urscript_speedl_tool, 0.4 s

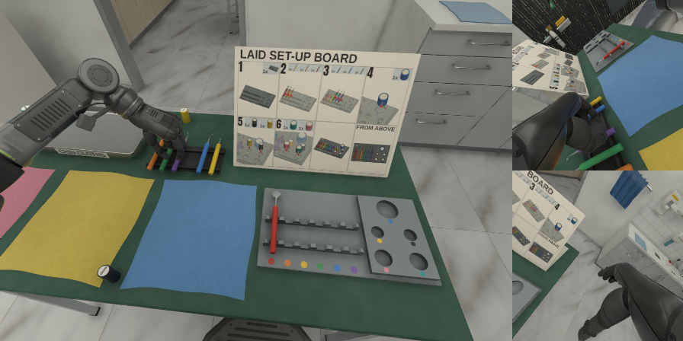R 491 251 270, 0 100 0, 10 0 100, 96, tips 15 -12 123, 21 106 124, 4 106 125, -13 107 122, -28 104 102. L -220 452 410, 0 100 -3, -100 0 9, 9, tips 15 -29 124, 15 -64 126, 7 -44 74, -10 -40 66, -21 -39 59. Base. Head 6 49. Camera 517, 0 78 62, 100 1 0

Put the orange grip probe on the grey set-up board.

speedl(in_tool([0.000, 0.001, 0.000, 0.00, 0.00, 0.00]), a=5) # right
rq_move(0) # right
set_thumb([0.000, 0.000, 0.000]) # right
set_index([0.000, 0.000, 0.000]) # right
set_middle([0.000, 0.000, 0.000]) # right
set_ring([0.000, 0.000, 0.000]) # right
set_little([0.000, 0.000, 0.000]) # right
speedl(in_tool([-0.105, 0.147, 0.016, -0.01, -0.04, 0.04]), a=5) # left
rq_move(231) # left
set_thumb([0.000, 0.000, 0.000]) # left
set_index([0.000, 0.000, 0.000]) # left
set_middle([0.000, 0.000, 0.000]) # left
set_ring([0.000, 0.000, 0.000]) # left
set_little([0.000, 0.000, 0.000]) # left
set_base([0.000, 0.000, 0.000])
set_head([0.00, 0.00])
